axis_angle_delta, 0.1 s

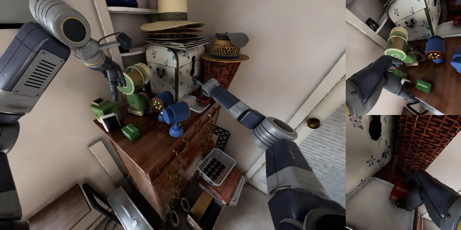R 794 -290 44, 40 18 -90, 71 -68 17, 45, tips 15 16 124, 20 76 125, 4 76 125, -12 75 122, -27 76 110. L 543 135 250, 1 0 -100, -100 -1 -1, 96, tips 15 12 123, 21 -106 124, 4 -106 125, -13 -107 122, -28 -104 102. Camera 122 -38 449, 78 -6 -62, -9 -100 -2

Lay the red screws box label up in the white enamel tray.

right position: 0.0 -0.1 -0.9; rotation: -0.92 -0.33 0.19 0.1; gripper: 3.0; thumb: 0.1 1.1 -0.1; index: 0.0 -0.6 0.0; middle: 0.0 -0.3 -0.1; ring: 0.0 -0.2 0.0; little: 0.0 0.0 0.0
left position: 0.0 0.0 0.0
